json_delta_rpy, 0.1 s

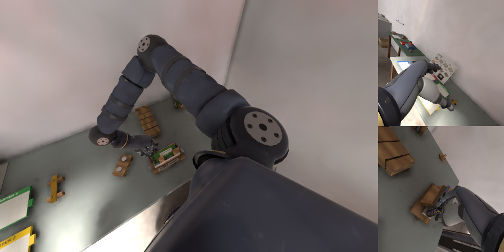R 400 -188 944, -23 11 -97, -32 -95 -3, 20, tips 15 28 124, 24 59 125, 6 67 126, -10 43 57, -21 41 52. L 360 400 1288, 66 -62 -43, -73 -66 -17, 96, tips 15 12 123, 21 -106 124, 4 -106 125, -13 -107 122, -28 -104 102. Base. Head -57 52. Camera 91 -63 1490, 34 -52 -78, -84 -54 0

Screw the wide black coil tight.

{"right": {"position": {"x": 1.4, "y": -0.9, "z": 6.5}, "grip": 0.37, "thumb": {"thumb_x": -0.1, "thumb_y": -4.8, "thumb_z": 0.0}, "index": {"index_x": 0.0, "index_y": 7.7, "index_z": -0.1}, "middle": {"middle_x": 0.0, "middle_y": 4.6, "middle_z": -0.6}, "ring": {"ring_x": 0.1, "ring_y": -0.8, "ring_z": 2.1}, "little": {"little_x": -0.2, "little_y": 0.0, "little_z": 1.5}}}
